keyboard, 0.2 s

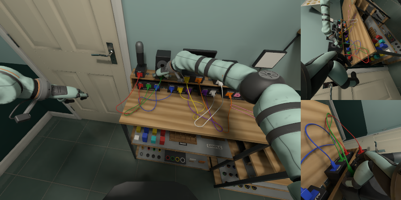R 64 423 542, 5 90 43, -99 0 13, 12, tips 15 23 90, 14 56 91, 6 38 58. L -292 339 297, -17 90 40, -93 -1 -37, 10, tips 14 -23 90, 15 -56 91, 6 -37 62. Base. Head 0 41. Camera 1366, 0 75 66, 100 0 0

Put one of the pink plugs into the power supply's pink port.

R> a2 r10 s14 x2 index 0 -1 0 middle -1 0 1
